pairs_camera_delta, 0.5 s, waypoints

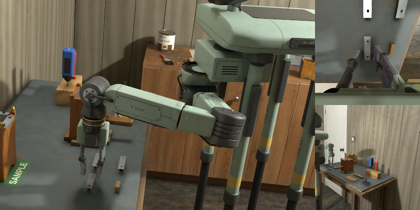R -193 187 1395, -10 91 39, 99 11 0, 34. Base. Camera 816, 10 -91 -39

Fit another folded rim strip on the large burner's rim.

position x=-4 y=+26 z=+13 rotation rx=+0.0 ry=+0.0 rz=+0.1 | base forward=+0 left=+0 turn_left=+0.0
